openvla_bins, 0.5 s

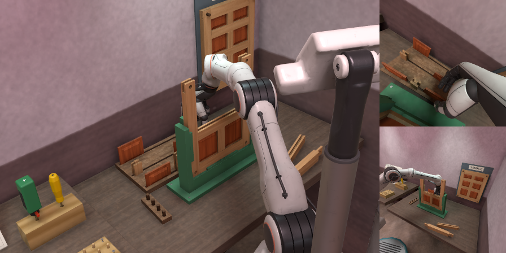R 32 20 1766, 15 94 31, -62 -16 77, 38, tips 22 37 177, 33 96 178, 9 96 178, -14 57 94, -30 55 85. Base. Camera 1133, -5 -83 -55

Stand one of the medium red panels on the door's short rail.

129 142 137 128 128 128 48 128 133 127 128 125 127 128 125 127 128 128 127 128 128 128 128 128 128
